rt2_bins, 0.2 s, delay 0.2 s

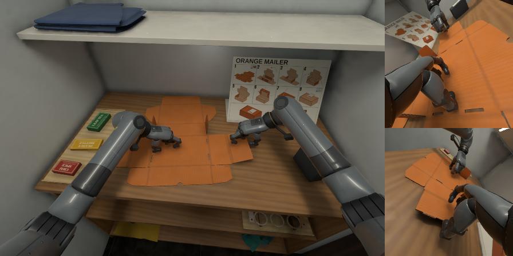R 592 -211 29, 1 14 -99, 14 98 14, 30, tips 17 14 108, 27 78 109, 6 44 75, -13 40 67. L 586 105 5, 4 -9 -99, -33 94 -10, 30, tips 18 -15 108, 27 -78 109, 6 -44 75, -13 -40 67. Base. Head 0 46. Camera 128 -2 597, 70 0 -72, 0 -100 0

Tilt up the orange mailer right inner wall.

0 128 135 135 107 131 128 184 128 128 128 128 128 128 128 128 128 128 128 128 128 128 128 128 128 128 172 128 128 128 128 128 128 128 128 128 128 128 128 128 128 128 128 128
